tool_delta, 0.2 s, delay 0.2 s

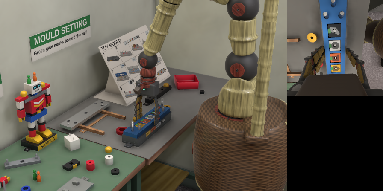R 20 956 1851, 0 100 0, 86 0 -50, 75. Base. Camera 1017, 0 42 91, 100 0 0

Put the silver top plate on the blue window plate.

R499497479500500500500 B500500500
